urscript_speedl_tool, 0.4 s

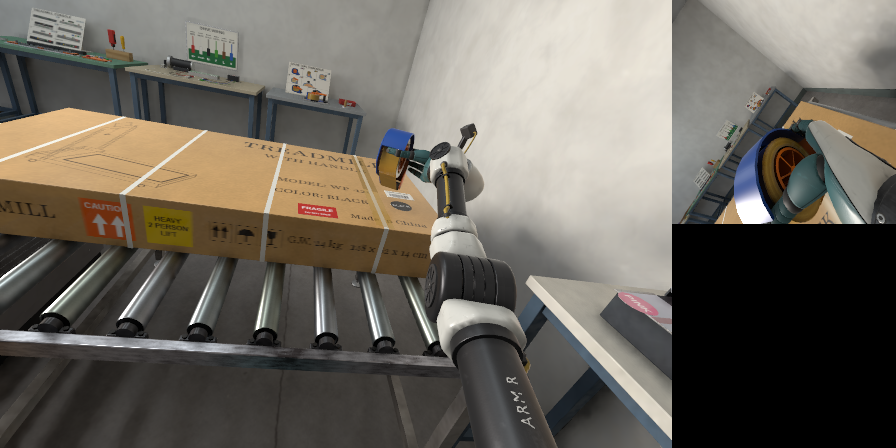R 209 186 809, -81 5 58, 58 14 80, 96, tips 17 -21 118, 22 112 119, 5 115 119, -12 120 113, -28 112 97. Base. Head -42 16. Camera 383, 9 47 88, 98 -19 0

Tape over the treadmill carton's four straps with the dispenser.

speedl(in_tool([0.000, 0.001, 0.001, 0.00, 0.00, 0.00]), a=5)
rq_move(0)
set_thumb([0.000, 0.000, 0.000])
set_index([0.000, 0.000, 0.000])
set_middle([0.000, 0.000, 0.000])
set_ring([-0.003, -0.002, 0.001])
set_little([0.000, 0.000, 0.000])
set_base([0.196, -0.114, 0.127])
set_head([0.00, 0.00])
